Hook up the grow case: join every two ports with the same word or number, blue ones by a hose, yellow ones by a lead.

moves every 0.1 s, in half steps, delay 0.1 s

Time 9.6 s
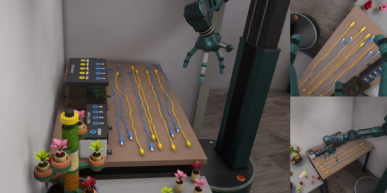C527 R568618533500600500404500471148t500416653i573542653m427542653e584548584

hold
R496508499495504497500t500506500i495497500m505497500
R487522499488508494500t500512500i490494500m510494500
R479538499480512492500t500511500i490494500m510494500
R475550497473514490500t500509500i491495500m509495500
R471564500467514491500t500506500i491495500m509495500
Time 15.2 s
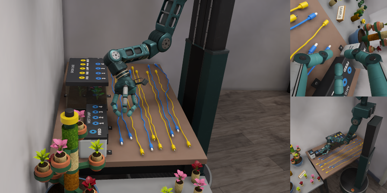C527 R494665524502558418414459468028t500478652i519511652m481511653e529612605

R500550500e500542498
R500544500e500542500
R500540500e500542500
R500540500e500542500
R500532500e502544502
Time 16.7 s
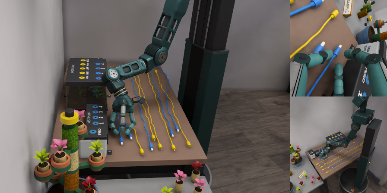C527 R493683517502558418414459469028t500478652i519511652m481511653e526628601

R500520473
R502518483
R503518493
R503516497
Rt500501502i497498501m505497500
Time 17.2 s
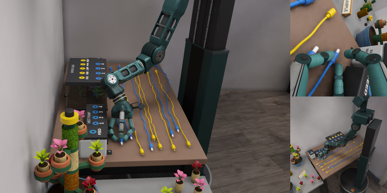C527 R492686512502557418414459469025t500482651i519511652m481511653e522625596

Rt500501502
Rt500501502i496498500m505497500
Rt500499500i496498498m503498498
Rt500503498i492495496m508496496
Rt500506497i489494494m512493494
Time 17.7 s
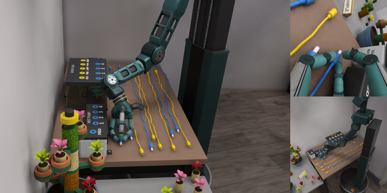C527 R492687512502558419414460469015t500486651i514508652m485508652e521625595

Rt500507497i490494495m512493494
hold
R502504502t500507497m512493494
R502498502
R503488505497500505500
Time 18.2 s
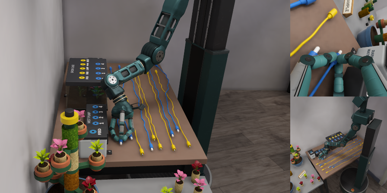C527 R493687512502558419414460469004t500487651i504502646m487507652e522625595

R505476513497498513500t500506497i501500501m509494495
R505468523497498521500t500503499i505503503m505497497
R507464531496498530500t500502499i506503503m504497498
R502466536495498534500m504497498
R496470536496496536500i501501501m505497498
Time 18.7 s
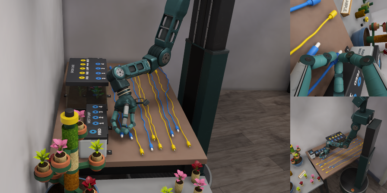C527 R494680517494556417423445469009t500486652i508505649m487508652e530629603

R487474534496496536500i501500501m504497498
R482478531494494536500m504497498
R477482528493494534500m504497498
R473488525493494534500
R471494519495492534500
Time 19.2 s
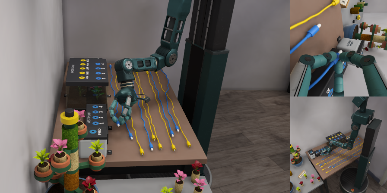C527 R489673525481547414445422469010t500486651i509505650m487508652e539633612

R471498515495490534500
R474502510494492530500
R479508507497494523500
R486506503499498515500
R492504502499500506500
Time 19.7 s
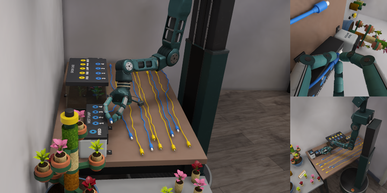C527 R482674528477538411469410470010t500486651i509505650m487508652e542633615

hold
Rm504496498
Rm503496498
R500502498t500502499i501501500m502497498
R495504497m502497499
R491506496t500501499m502497499
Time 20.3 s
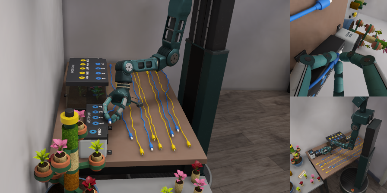C527 R482674528476537410471409470010t500486651i510506650m487508652e542633615

R491508498500498500500m502497499
R492508500m502497499
R492510500498500500500m501497499
R490512500498500498500t500501500i501501501m501498499
R488514501m501498500
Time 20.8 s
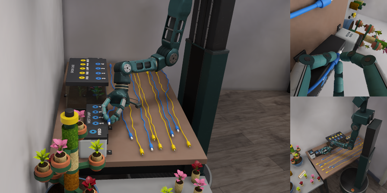C527 R481675527477536410471409471011t500486651i510506650m486508652e540633614

R487510499t500501500m501498499
Rm501498499
Rm499499500
Rm499500500
hold
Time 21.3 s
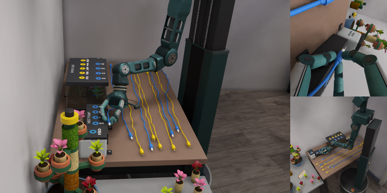C527 R479677527477536409471409471014t500485652i514508652m487507652e539633614

R500498500t500507497i489493494m507495497
R506492501t500517491i477486484m519489488
R511484502501504496500t500525484i468481473m531482474
R510478506501512487500t500520488i475485480m525486481
R504476507501520479500t500517490i478487483m521488485
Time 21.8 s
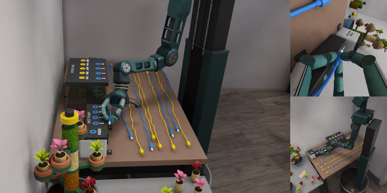C527 R480674527476537410468410471008t500487651i511506650m490506650e540633614

R500478508501524475500i478487484m521488486
R496482509500528473500
R494482510502530473500
R492482512503528475500
R490482512503528475500
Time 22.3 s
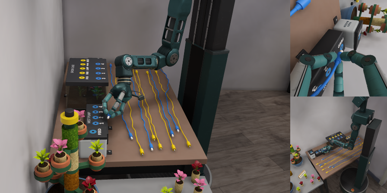C527 R479669530465545418443420481008t500487651i511506650m490506650e541633615

R491484514503530475500
R489484515505530474500
R489486515505530474500
R487486515505530474500
R485486516505532474500
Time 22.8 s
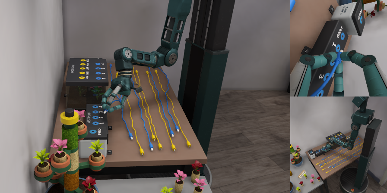C527 R477666534456557431423436496008t500487651i511506650m490506650e540633614

R486486518505532476500
R486490518507530476500
R486492518507530476500t501517490i478486483m521489486
R484492518507530476500
R486492518509530475500
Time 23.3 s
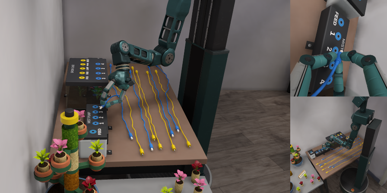C527 R473663539453570445413453514008t500487651i511506650m489506650e536632611

R486492518509530475500
R486496518508530474500
R486498518508530474500t501517490m521489486
R485498516511530475500t501517490m521489486
R485498516511530475500t501517490m521489486
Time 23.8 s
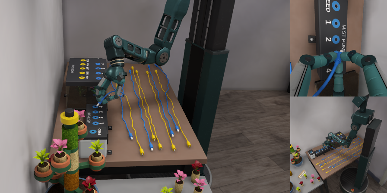C527 R469662544459583464411471535008t500487651i511506650m489506650e529630607

R485498516510528473500t501517490i477486482m521490486
R485500516508528474500t501517490m521490486
R485502516508528474500t501517490m521490486
R487502515510528473500t501517490m521490486
R487502515510526473500t501517490m521490486
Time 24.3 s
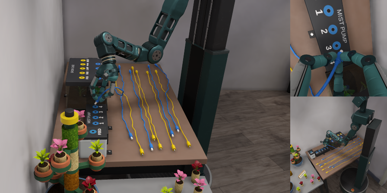C527 R465663549474595482419489558008t500487651i511506650m489506650e520626603

R487504513510526473500t501517490m521490487
R489504513510526473500t501517490m521490487
R489504513508526472500t501517490m521490487
R489506513508526472500t501517490m521490487
R490506510508526472500t501517490m521490487
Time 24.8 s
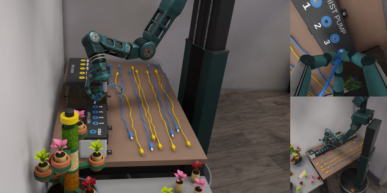C527 R463664553497600495434502575008t500487651i511506650m489506650e511621600

R490506508508526472500t501517490m521490487
R492508508506526470500t501517490m521490487
R492510508506526470500t501517490m521490487
R494510508506522472500t501517490m521490487
R493510506505520476500t501517490m521490487
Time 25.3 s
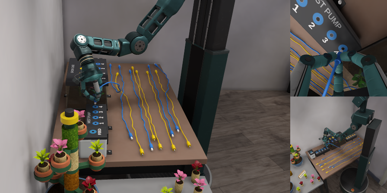C527 R461666555523597499455511588008t500487651i511506650m489506651e501615599

R495510505502514483500m521490487
Rm521491487
Rt501517491m521491487
Rt501517490m521491487
Rt501517490m521491487
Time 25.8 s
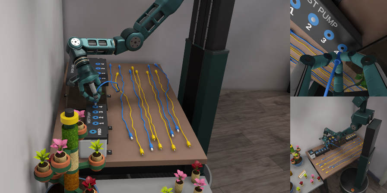C527 R461668556532595499463514592008t500487651i511506650m489506650e496611599

R500502498t501519489i474485479m524489485
R497506495t501520488i474485478m524489484
R497508497t501520488m524489484
R500508500t501520488m524489484
R503508503t501520488m524489484
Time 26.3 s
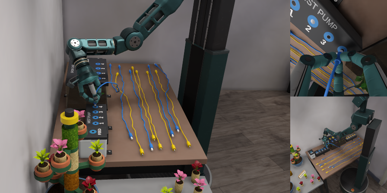C527 R461669555532595499463514592008t500487651i511506650m489506651e496611598

R505508503t501520488m524489484
R502508502t501520488m524489484
R500512500500500502500t501520488i473485478m524489484
R502516500501500504500t501520488m524490484
R504518499501500504500t501522486i471483474m528487481
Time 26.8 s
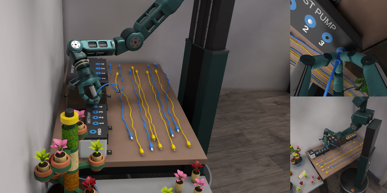C527 R461671556531595499463513592008t500487651i511506650m489506650e496611598

R504522501501500504500t501525484i468481470m531486477
R506524501501500504500t501528481i465480466m533484473
R506526501501500504500t501528481m533484473
R506530501i467481471m533481470
R506534501
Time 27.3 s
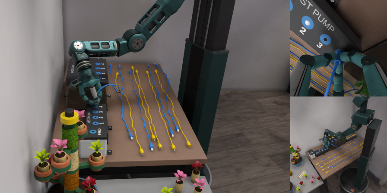C527 R461673556527596498462512592007t500488650i510506650m490506650e498613599

hold
R506518501
R504502499
R502496500
R502496500
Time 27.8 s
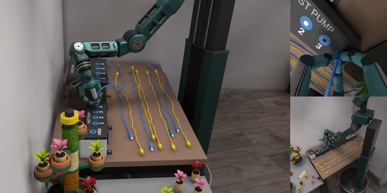C527 R461673556527596499462512592007t500488650i511506650m490506649e499613599

hold
Rt500523485i472484477m528484477
Rt500522486i473484478m527484479
Rt500512494i485491491m515491491
Rt500501500i499500500m501500500
Rt500499500i501500500m500500499
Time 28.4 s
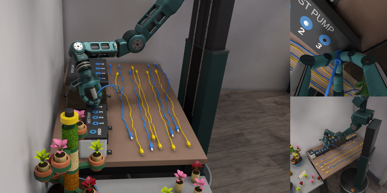C527 R461673556527596499462512592008t500487651i511506651m490506650e499613599

Rt500499499i501500499m499500499
Rt500499499i501500499m499501499
Rt500498499i501501499
Rt500497500i502501500m497502500
Rm498501500
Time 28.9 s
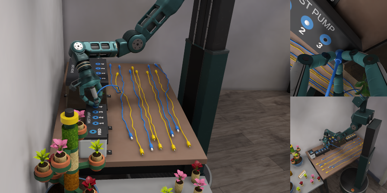C527 R461673556528596499462512592015t500484650i514508651m487507650e499613599

hold
Rt500498501i502501501m498501501
R496492501t500492501i507504501m492504502
R494478501t500486501i512507501m487507502
R486458501t500483501i515509501m484509502
R474438504t500486501i513507501m487508501
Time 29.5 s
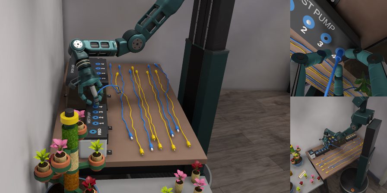C527 R460670556527596499462512592038t500472652i523514652m477513652e498613599

R460418505
R452404507
R456410514498506500500
R476434528495514505500
R497458540492524510500
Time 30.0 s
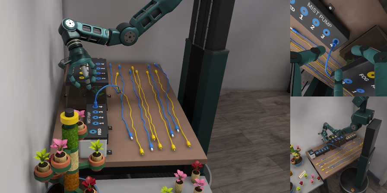C527 R450649558527596497465512593061t500461653i533519653m466519653e490605598

R508470545489530513500
R511474549489532517500t500506500i495497500m505497500
R513476550490532519500t500512500i490494500m510494500
R514478554490530521500t500513500i489494500m511494500
R518478562492530520500t500511500i490494500m510494500
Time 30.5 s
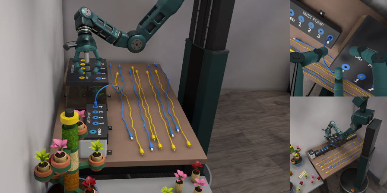C527 R452641570510598483488518598046t500469653i527516653m472516653e500617609

R521478573495528524500t500509497i489494496m511494496
R523480583497528525500t500502500i498499500m502499500
R525484593500528527500t500505498i494496497m506496497
R527488601502526526500t500514494i483490491m517490491
R526494605506522525500t500502499i498499499m502499499
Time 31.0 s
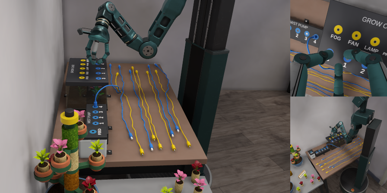C527 R456636591482596480509522597022t500480651i516509650m484510650e516627620

R524500605510520524500t500494503i506504504m494504504
R522506608513520522500
R522510608515518519500
R520514606517516519500
R518518607518516518500
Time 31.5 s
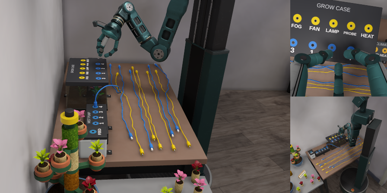C527 R461636616462592491521518596026t500478653i518511652m482511652e533632626

R515524605520516516500
R515528605522516514500
R515532603523516511500
R513536604523518511500
R511542602525518509500
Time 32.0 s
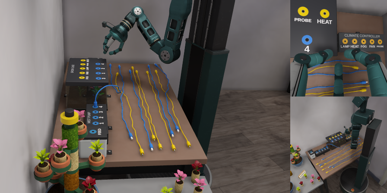C527 R465643647448584515534505594027t500478653i519511653m481511653e544633625

R510544600526520506500
R509548596530520506500
R507552595530522506500
R504556591531524503500
R503558585531524499500
